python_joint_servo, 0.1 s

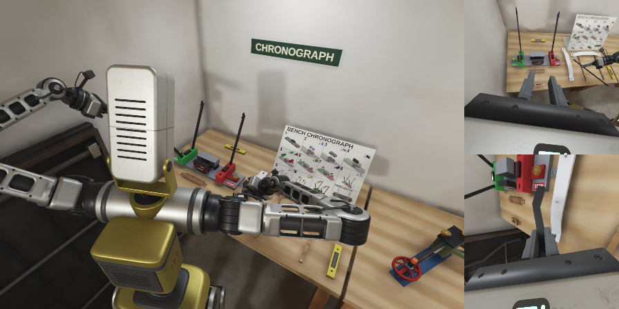R joints 41 95 -62 133 -77 30 31, 352 -234 141, 39 60 -70, 3 -76 -64, 13. L joints 31 139 1 119 -15 52 153, 343 230 493, 59 -49 -64, -65 -76 -2, 28. Torso joints 433. Base. Camera -350 -282 886, 78 12 -61, 14 -99 -1
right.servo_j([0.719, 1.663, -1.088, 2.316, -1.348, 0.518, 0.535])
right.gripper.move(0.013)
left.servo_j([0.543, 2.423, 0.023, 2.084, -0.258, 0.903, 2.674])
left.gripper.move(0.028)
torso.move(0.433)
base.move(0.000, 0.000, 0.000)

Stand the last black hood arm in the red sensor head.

right.servo_j([0.733, 1.532, -1.031, 2.310, -1.563, 0.545, 1.082])
right.gripper.move(0.000)
